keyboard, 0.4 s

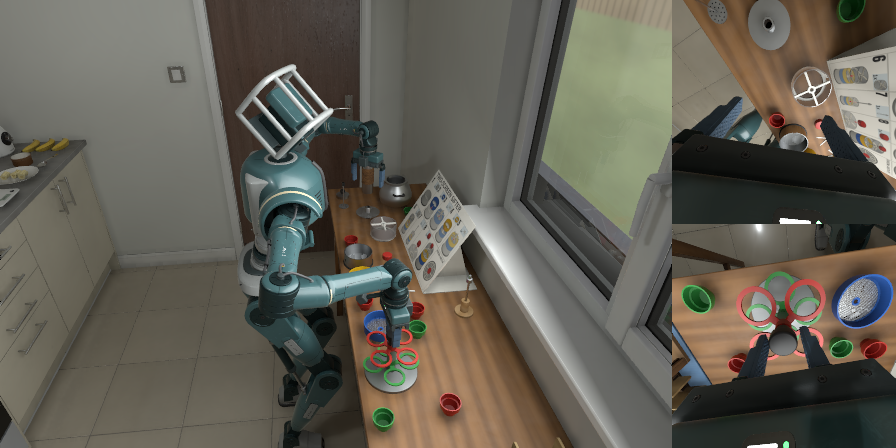R 128 915 898, 0 100 0, -19 0 98, 44. L 103 824 1644, 0 100 1, 83 1 -56, 110. Base. Camera 1057, -1 53 85, 100 3 0

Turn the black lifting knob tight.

R> d1 f1 q48
